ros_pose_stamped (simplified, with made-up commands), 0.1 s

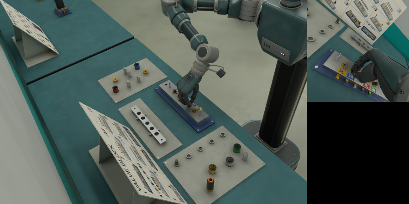R 453 -93 866, 0 0 -100, 100 0 0, 4, tips 15 35 124, 24 52 126, 7 55 125, -11 43 58, -22 41 52. Base. Camera 957 577 1733, -31 -63 -71, -84 54 -11
pose: {position: {x: 0.4533, y: -0.0930, z: 0.8664}, orientation: {x: 0.706, y: 0.708, z: -0.001, w: 0.001}}
gripper: {position: 0.0037}
thumb: {thumb_x: 0.0152, thumb_y: 0.0346, thumb_z: 0.1241}
index: {index_x: 0.0236, index_y: 0.0519, index_z: 0.1257}
middle: {middle_x: 0.0067, middle_y: 0.0547, middle_z: 0.1255}
ring: {ring_x: -0.0105, ring_y: 0.0426, ring_z: 0.0577}
little: {little_x: -0.0219, little_y: 0.0412, little_z: 0.0525}
base: {forward: 0.0000, left: 0.0000, turn_left: 0.000}

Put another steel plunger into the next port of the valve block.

pose: {position: {x: 0.4540, y: -0.0924, z: 0.8623}, orientation: {x: 0.706, y: 0.708, z: -0.001, w: 0.001}}
gripper: {position: 0.0000}
thumb: {thumb_x: 0.0152, thumb_y: 0.0415, thumb_z: 0.1221}
index: {index_x: 0.0229, index_y: 0.0492, index_z: 0.1243}
middle: {middle_x: 0.0062, middle_y: 0.0516, middle_z: 0.1242}
ring: {ring_x: -0.0107, ring_y: 0.0428, ring_z: 0.0575}
little: {little_x: -0.0216, little_y: 0.0411, little_z: 0.0524}
base: {forward: 0.0000, left: -0.0001, turn_left: 0.000}
